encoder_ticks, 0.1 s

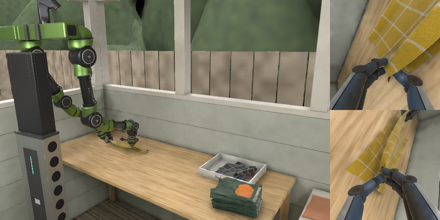R joints 12 -3 78 11 -70 -50, 517 -209 887, 62 47 -63, 54 33 78, 0, tips 0 -6 146, 12 1 147, -12 4 148. L joints -8 22 37 21 -52 5, 632 107 835, 71 -12 -69, -69 -32 -65, 0, tips 0 8 146, 12 -2 147, -12 -4 148. Torso joints 837. Base. Camera -1069 -1408 1659, 84 48 -25, 49 -87 -2
2182,2019,2937,2170,1246,1483,0,0,-6,146,12,1,147,-12,4,148,1956,2293,2473,2287,1454,2108,0,0,8,146,12,-2,147,-12,-4,148,837,0,0,2048

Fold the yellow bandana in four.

2203,2031,2929,2179,1248,1354,0,0,4,141,12,-6,143,-12,-6,143,1956,2293,2473,2287,1454,2108,0,0,-2,142,12,5,144,-12,5,144,837,0,0,2048
